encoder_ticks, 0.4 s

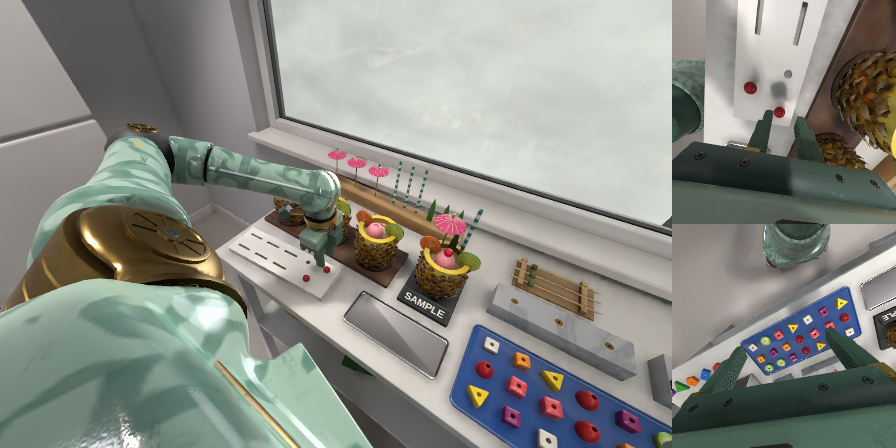R joints 109 45 -94 124 -114 108 -136, 375 -165 251, 0 1 -100, 0 100 1, 110. L joints 44 85 -61 120 96 -84 -8, 349 414 70, 5 1 -100, 93 35 5, 31. Torso joints 365. Base. Head 52 42. Camera 108 65 568, 46 58 -68, 78 -62 0
3283,2564,984,3464,751,3280,501,110,2551,3012,1351,3410,3143,1097,1954,31,365,0,0,2048,2636,2531

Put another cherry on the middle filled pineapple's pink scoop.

3281,2564,983,3463,750,3278,501,110,2587,3000,1298,3415,3123,1109,1970,31,366,0,0,2048,2634,2531
